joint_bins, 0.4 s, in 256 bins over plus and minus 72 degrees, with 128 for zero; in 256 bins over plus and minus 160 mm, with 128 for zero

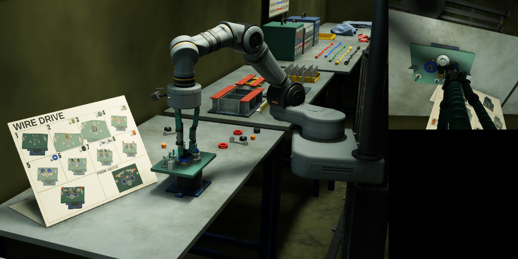R joints 35 -83 36 67 -28 92 160, 481 222 142, 0 -1 -100, -64 77 -1, 27. Torso joints 717. Base. Camera 181 1736 699, 17 -94 -31, -98 -18 1

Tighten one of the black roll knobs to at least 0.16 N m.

128 128 128 128 128 128 128 83 128 128 128 128
